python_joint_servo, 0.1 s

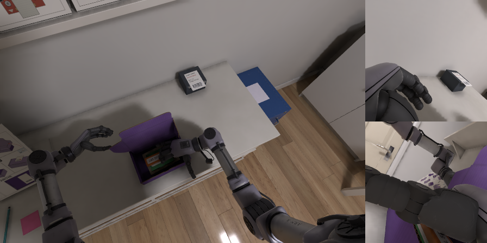R joints 1 1 88 73 -79 -78, 400 -46 858, 1 59 -80, 29 77 57, 71, tips 120 -4 39, 24 80 125, 5 83 125, -14 82 121, -42 113 95. L joints 26 13 67 81 -77 -8, 561 147 965, -30 -86 -42, -94 34 -1, 49, tips 15 -14 124, 23 -78 125, 5 -79 125, -14 -79 122, -35 -79 110. Torso joints 651. Base. Camera 215 -26 1662, 38 -18 -91, -42 -91 0
right.servo_j([0.017, 0.010, 1.531, 1.275, -1.387, -1.363])
right.gripper.move(0.071)
right.move_thumb(0.120, -0.004, 0.039)
right.move_index(0.024, 0.080, 0.125)
right.move_middle(0.005, 0.083, 0.125)
right.move_ring(-0.014, 0.082, 0.121)
right.move_little(-0.042, 0.113, 0.095)
left.servo_j([0.451, 0.224, 1.161, 1.412, -1.342, -0.137])
left.gripper.move(0.049)
left.move_thumb(0.015, -0.014, 0.124)
left.move_index(0.023, -0.078, 0.125)
left.move_middle(0.005, -0.079, 0.125)
left.move_ring(-0.014, -0.079, 0.122)
left.move_little(-0.035, -0.079, 0.110)
torso.move(0.651)
base.move(0.000, 0.000, 0.000)

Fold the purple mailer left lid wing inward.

right.servo_j([0.019, 0.004, 1.511, 1.263, -1.382, -1.372])
right.gripper.move(0.068)
right.move_index(0.023, 0.080, 0.125)
right.move_middle(0.005, 0.077, 0.126)
right.move_ring(-0.014, 0.079, 0.121)
right.move_little(-0.042, 0.112, 0.095)
left.servo_j([0.436, 0.189, 1.198, 1.369, -1.325, -0.113])
left.move_ring(-0.013, -0.079, 0.122)
